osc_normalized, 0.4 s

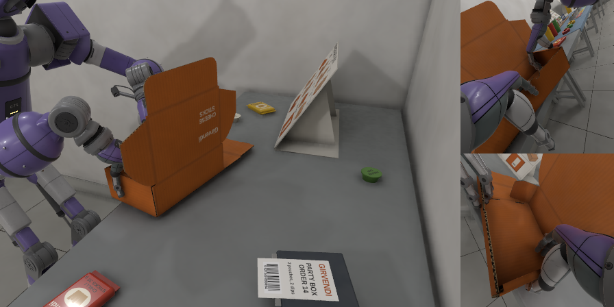R 601 -103 888, 0 0 -100, 82 57 0, 59, tips 12 10 124, 21 84 126, 4 84 126, -13 85 121. L 500 82 895, 19 -15 -97, -74 63 -24, 93, tips 15 8 124, 21 -96 127, 2 -103 125, -13 -103 122. Base. Camera 1082 -598 1336, -39 79 -47, 90 44 0

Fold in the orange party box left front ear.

[0.000, 0.000, 0.000, 0.000, 0.000, 0.000, 0.10, 0.008, -0.003, -0.001, 0.000, 0.000, 0.000, 0.000, 0.000, 0.000, 0.000, 0.000, 0.000, -0.079, -0.067, -0.008, 0.004, 0.006, 0.023, -1.00, 0.000, 0.000, 0.000, -0.001, -0.011, -0.013, 0.008, 0.006, 0.001, 0.000, 0.000, 0.000, 0.000, 0.000, 0.000]
